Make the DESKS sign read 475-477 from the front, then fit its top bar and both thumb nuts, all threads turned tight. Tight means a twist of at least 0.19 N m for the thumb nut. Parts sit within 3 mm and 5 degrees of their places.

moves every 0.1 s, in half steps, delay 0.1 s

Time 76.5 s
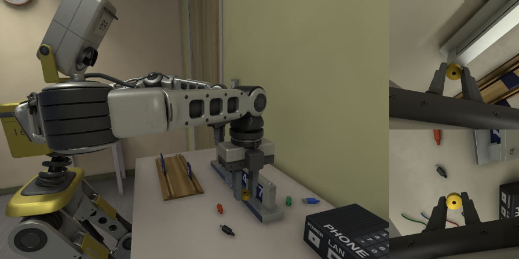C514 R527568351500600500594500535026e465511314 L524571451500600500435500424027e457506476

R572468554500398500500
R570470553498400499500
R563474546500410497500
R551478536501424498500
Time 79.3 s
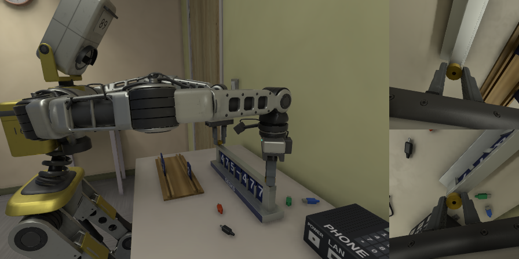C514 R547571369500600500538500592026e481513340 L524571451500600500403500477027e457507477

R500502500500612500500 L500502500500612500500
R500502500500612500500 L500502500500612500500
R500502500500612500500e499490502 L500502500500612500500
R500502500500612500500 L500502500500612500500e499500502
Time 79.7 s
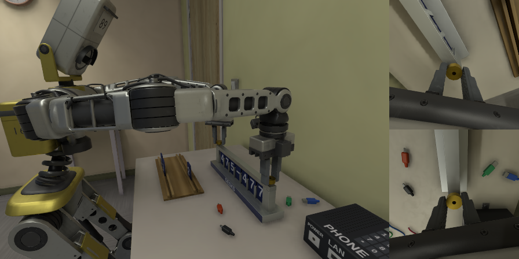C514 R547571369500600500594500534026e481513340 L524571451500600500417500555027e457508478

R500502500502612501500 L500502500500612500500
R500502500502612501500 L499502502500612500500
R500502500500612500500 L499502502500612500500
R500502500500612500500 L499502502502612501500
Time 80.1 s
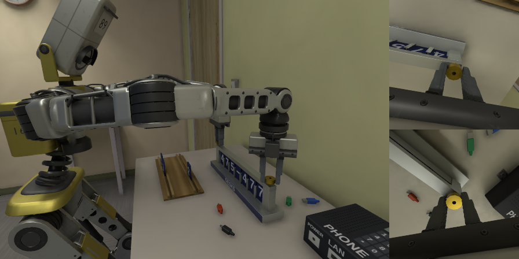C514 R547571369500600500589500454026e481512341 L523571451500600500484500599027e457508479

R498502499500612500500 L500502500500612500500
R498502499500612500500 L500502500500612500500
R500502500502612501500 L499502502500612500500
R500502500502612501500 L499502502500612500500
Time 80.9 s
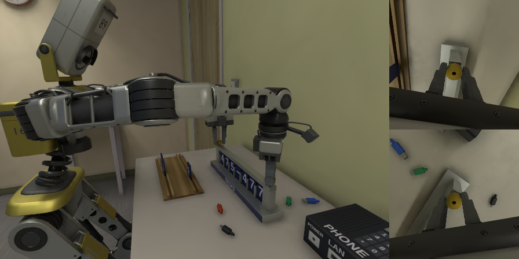C514 R547571369501600500446500416026e481511340 L524571451500600500600500509027e457511480

R499502502502612501500 L500502500500612500500
R499502502500612500500 L500502500500610500500
R499502502500612500500 L500502500500610500500
R499502502502612501500 L500502500502612501500
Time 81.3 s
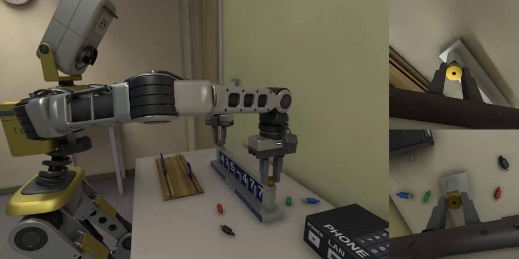C514 R547571369500600500401500483026e481510341 L524571451500600500574500433027e457512480

R500502500502612501500e499490504 L500502500502612501500
R500502500500612500500 L500502500500610500500
R500502500500606500500 L500502500500602500500
R500502500500566500500 L500502500502566501500
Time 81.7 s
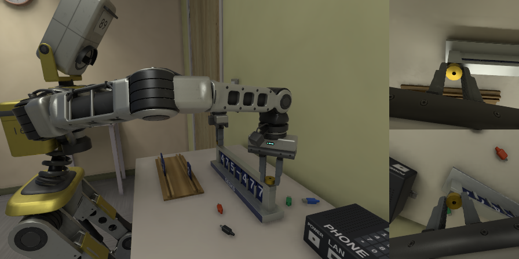C514 R547571369500600500421500561026e481508342 L524571451500600500502500400027e457513480

R500502500500524500500
L500502500500504500500
hold
hold
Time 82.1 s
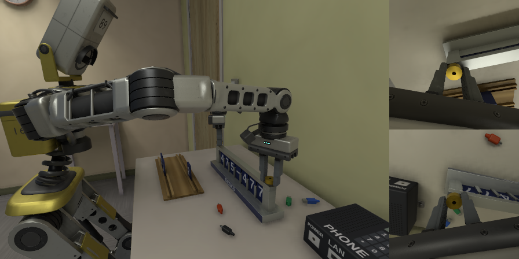C514 R547571369500600500435500576026e480507342 L524571451500600500482500402027e457513480

R502502501500454500516 L500502500500454500516
R502502501500408500500 L500502500500408500500e501492496
R500502500500390500500 L500502500500388500500
R500498500500388500500 L500498500500388500500
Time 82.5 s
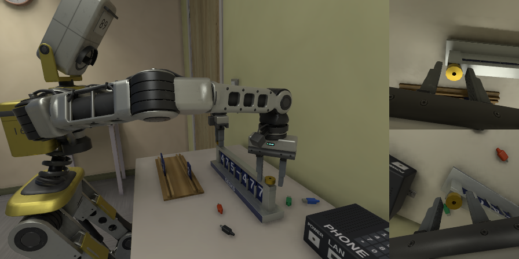C514 R547572369500600500409500542042e481508342 L524572451500600500524500403043e457513480

R500498500500388500500 L500498500500390500500
R500500500500388500500 L502498501500390500500
R500500500500388500500 L500498500500388500500
R500500500500388500500 L500500500500388500500
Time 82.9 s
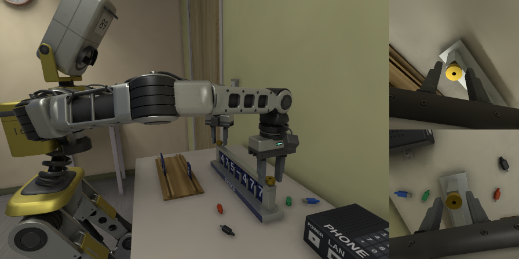C514 R547571369500600500408500461042e481510341 L524572451500600500588500452043e457512479

R500500500501388498500 L500500500501390498500
R501500498501388498500 L500500500501390498500
R500500500498388499500e500498500 L500500500500390500500
R500500500498390499500 L500500500498388499500
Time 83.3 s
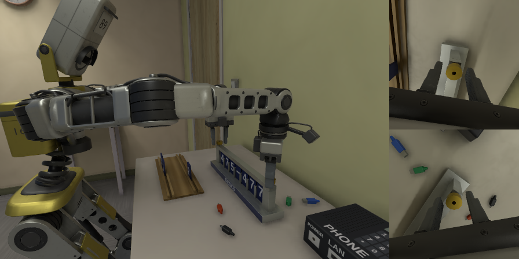C514 R547571369500600500467500406042e481511340 L524571451500600501595500532043e457511479

R499500502500388500500 L500500500500388500500
R500500500500388500500 L500500500500390500500e498490496
R501500498500388500500 L498500499500390500500
R500500500500388500500 L500498500500390500500
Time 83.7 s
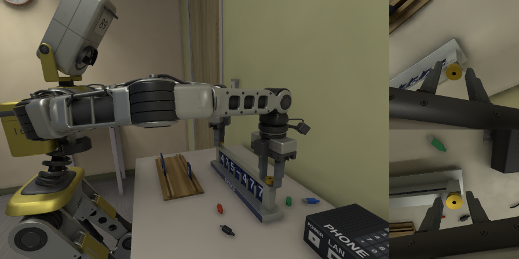C514 R547571369500600500547500412042e481511340 L524572451500600500541500591043e457510479

R500500500500388500500 L500500500500390500500
R500500500500388500500 L500500500501388498500
R500500500500390500500 L500500500500388500500
R500500500500390500500 L500500500500390500500
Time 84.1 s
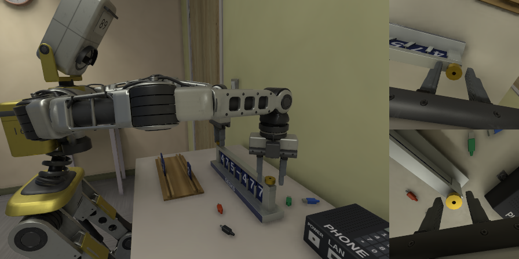C514 R547571369500600500597500475042e481513340 L523571451500600500461500592043e457509478

R500500500500388500500 L500502500500390500500
R500500500498388499500e498496499 L500500500500388500500
R500500500500388500500 L500500500500388500500
R500500500500388500500 L500500500500390500500
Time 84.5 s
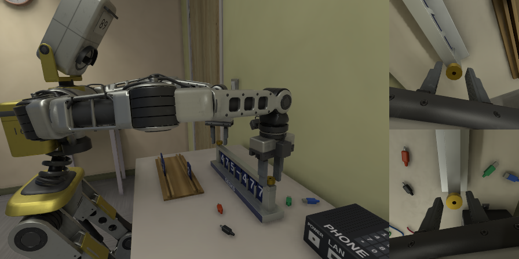C514 R547571369500600500584500555042e481513340 L524571451500600500406500534043e457508478

R500502500500388500500 L500500500500390500500
R500500500500388500500 L500500500500390500500e499488492
R500500500500388500500 L500500500500390500500
R500500500500404500474 L500500500500404500473
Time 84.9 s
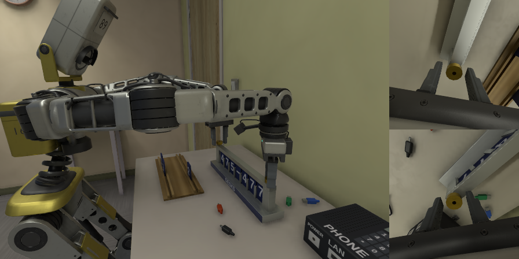C514 R547571369500600500516500599042e481514340 L524572451500600500411500455043e457506477

R500500500500480500500 L500500500500480500500
R500500500500564500500 L500500500500564500500
R500500500500604500500 L500500500500604500500
R500500500500612500500 L500500500500612500500
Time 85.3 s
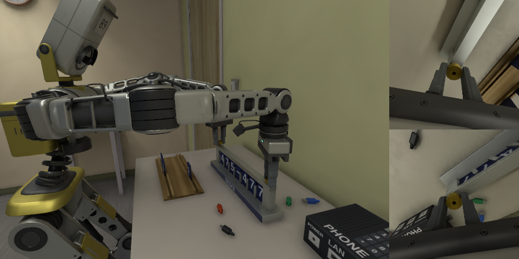C514 R547571369500600500520500598026e481514340 L524572451500600500409500458026e457506476

R500500500500614500500e499490502 L500500500500612500500
R500500500500612500500 L500500500500612500500
R500500500500612500500 L500500500500612500500
R500500500500612500500 L500500500500612500500
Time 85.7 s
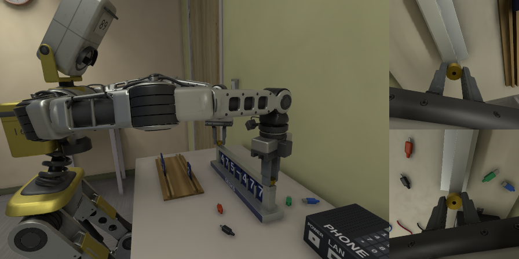C514 R547571369500600500586500552026e481513340 L524572451500600500408500539026e457508477

R500500500500612500500 L500500500500612500500
R500500500500612500500 L500500500500612500500
R500500500500612500500 L500500500500612500500
R500500500500612500500 L500500500500614500500
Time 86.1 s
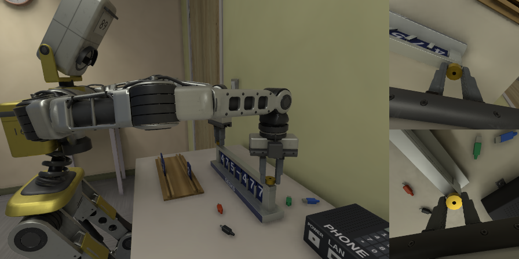C514 R547571369500600500596500471026e481512340 L524572451500600500466500594026e457509478

R500500500500614500500 L500500500500614500500
R500500500500614500500 L500500500500612500500
R500500500500612500500 L500500500500612500500e500498500
R500500500501612498500 L500500500500612500500
